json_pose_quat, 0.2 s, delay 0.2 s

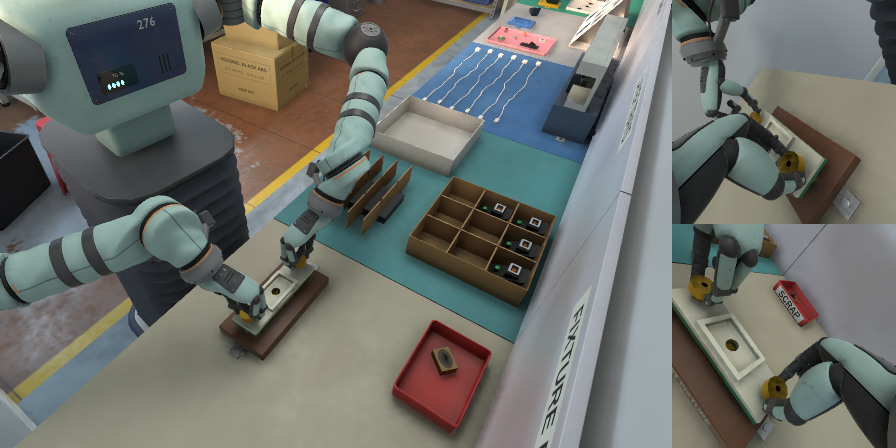R 477 -113 70, -1 0 -100, 94 34 0, 11, tips 12 22 104, 12 56 105, 6 36 54. L 458 27 69, 0 1 -100, 7 100 1, 10, tips 14 -24 104, 12 -57 105, 6 -37 55. Base. Camera 817 -309 657, -45 55 -71, 75 66 3
{"right": {"position": [0.477, -0.113, 0.070], "rotation": [0.004, -0.574, -0.819, 0.000], "gripper": 0.011, "thumb": [0.012, 0.022, 0.104], "index": [0.012, 0.056, 0.105], "middle": [0.006, 0.036, 0.054]}, "left": {"position": [0.458, 0.027, 0.069], "rotation": [0.002, 0.036, 0.999, 0.006], "gripper": 0.010, "thumb": [0.014, -0.024, 0.104], "index": [0.012, -0.057, 0.105], "middle": [0.006, -0.037, 0.055]}, "base": [0.000, 0.000, 0.000]}

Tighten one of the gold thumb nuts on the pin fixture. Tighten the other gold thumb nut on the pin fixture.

{"right": {"position": [0.476, -0.112, 0.070], "rotation": [0.001, -0.748, -0.663, -0.002], "gripper": 0.014, "thumb": [0.012, 0.020, 0.104], "index": [0.012, 0.058, 0.105], "middle": [0.006, 0.036, 0.055]}, "left": {"position": [0.458, 0.028, 0.070], "rotation": [0.000, 0.265, 0.964, -0.002], "gripper": 0.014, "thumb": [0.013, -0.021, 0.104], "index": [0.012, -0.061, 0.105], "middle": [0.006, -0.037, 0.057]}}
